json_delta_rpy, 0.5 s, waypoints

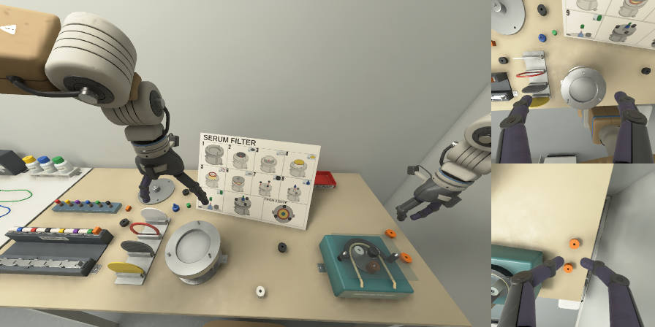R 416 -479 116, 1 0 -100, 13 -99 0, 25, tips 0 -22 145, 0 19 145. L 362 190 230, 0 0 -100, 0 -100 0, 126, tips 0 75 146, 0 -74 147. Base. Camera 109 2 555, 78 4 -63, 4 -100 0

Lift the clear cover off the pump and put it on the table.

{"right": {"position": {"x": -45.4, "y": 70.1, "z": 54.7}, "rotation": {"roll": -0.1, "pitch": 0.5, "yaw": -2.7}, "grip": 0.26, "thumb": {"thumb_x": 0.0, "thumb_y": -3.1, "thumb_z": 0.9}, "index": {"index_x": 0.0, "index_y": 5.2, "index_z": 1.3}}, "left": {"position": {"x": 0.1, "y": 0.1, "z": -0.1}, "rotation": {"roll": -0.1, "pitch": -0.1, "yaw": 0.0}}, "base": {"forward": 0.1, "left": 0.0, "turn_left": 0.0}}
